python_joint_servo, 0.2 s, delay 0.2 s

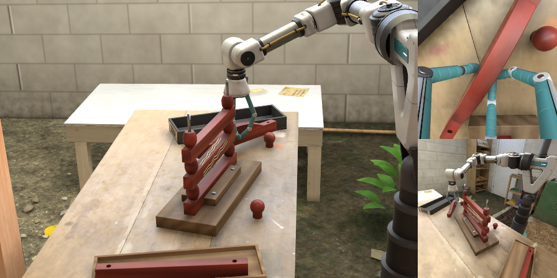R joints 80 87 -97 106 83 -70 -109, 434 -570 770, 0 1 -100, -62 78 1, 17, tips 0 -22 198, 5 11 195, -3 11 195. Torso joints 317. Base. Camera 494 1457 1612, 2 -92 -39, -100 0 -4
arm.servo_j([1.395, 1.524, -1.696, 1.847, 1.455, -1.226, -1.901])
arm.gripper.move(0.017)
arm.move_thumb(0.000, -0.022, 0.198)
arm.move_index(0.005, 0.011, 0.195)
arm.move_middle(-0.003, 0.011, 0.195)
torso.move(0.317)
base.move(0.000, 0.000, 0.000)

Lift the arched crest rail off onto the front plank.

arm.servo_j([1.444, 1.500, -1.814, 1.822, 1.438, -1.155, -1.892])
arm.gripper.move(0.004)
arm.move_thumb(0.000, -0.017, 0.197)
arm.move_index(0.001, 0.007, 0.193)
arm.move_middle(0.001, 0.007, 0.193)
torso.move(0.319)
